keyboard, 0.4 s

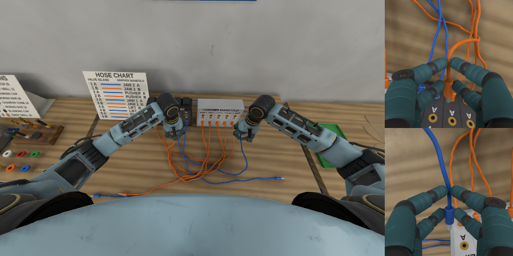R 246 574 295, 1 100 1, -97 0 24, 2, tips 19 -9 130, 19 10 130, -19 13 131, -19 -11 131. L -86 573 303, 0 100 1, -97 0 -22, 2, tips 19 9 130, 19 -9 130, -19 -13 131, -19 11 131. Base. Head 0 60. Camera 1576, 0 86 51, 100 0 0

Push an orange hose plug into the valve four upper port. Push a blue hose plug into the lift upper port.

R> d3 f16 w51 q8 x2 index 0 1 0 L> d1 f16 w52 e10 x2 index 0 -2 1
